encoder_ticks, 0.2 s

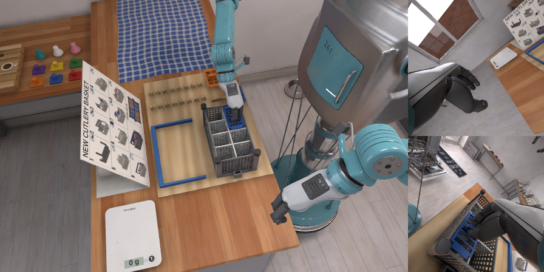R joints 79 38 -102 100 93 -40 -29, 409 -73 130, 1 -2 -100, 10 99 -2, 6, tips 16 36 125, 22 57 125, 4 56 126. L joints 87 73 -63 105 76 -80 30, 480 390 393, 0 0 -100, -100 1 0, 40, tips 15 -19 124, 21 -74 125, 4 -74 125. Torso joints 496. Base. Camera 706 564 1027, -15 -54 -83, -94 34 -5
2944,2478,893,3188,3104,1596,1723,6,16,36,125,22,57,125,4,56,126,3041,2877,1326,3241,2912,1139,2389,40,15,-19,124,21,-74,125,4,-74,125,496,0,0,2048

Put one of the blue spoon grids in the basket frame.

2938,2476,891,3182,3100,1601,1720,0,16,53,119,20,48,122,4,50,123,3041,2877,1326,3241,2912,1139,2389,40,15,-19,124,21,-74,125,4,-74,125,496,0,0,2048
